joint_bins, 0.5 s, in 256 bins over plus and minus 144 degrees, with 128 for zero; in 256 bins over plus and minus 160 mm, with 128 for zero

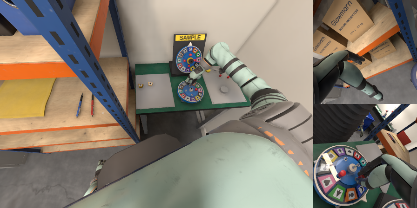R joints 12 58 -3 87 129 -109 -52, 376 -406 366, 0 -1 -100, -1 100 -1, 4, tips 13 30 104, 20 45 106, 6 48 105. L joints -29 16 -20 89 -19 -20 45, 177 243 81, 0 0 -100, -100 0 0, 81, tips 13 10 103, 18 -89 104, 3 -90 105. Torso joints 270. Base. Camera 101 -30 903, 39 -22 -89, -42 -91 4

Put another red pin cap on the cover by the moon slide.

128 127 128 127 127 128 127 0 128 128 128 128 128 128 128 128 128 128 128 128 128 128 128 128 255 128 128 128 128 128 128 128 128 128 128 128 128 128
